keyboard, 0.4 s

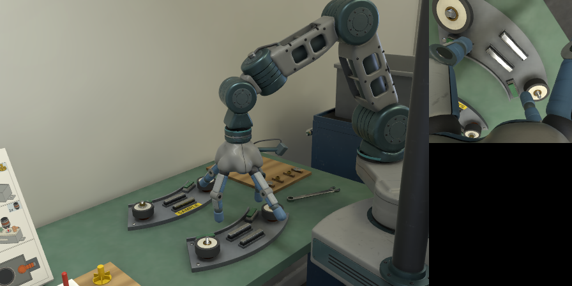R 40 486 935, 0 100 0, -73 0 -68, 113, tips 0 -67 163, 124 0 138, 0 64 163, -124 0 138. Camera 582, -1 34 94, 100 4 0

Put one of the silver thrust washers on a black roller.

> z48 thumb 0 -7 -2 middle 0 8 -2
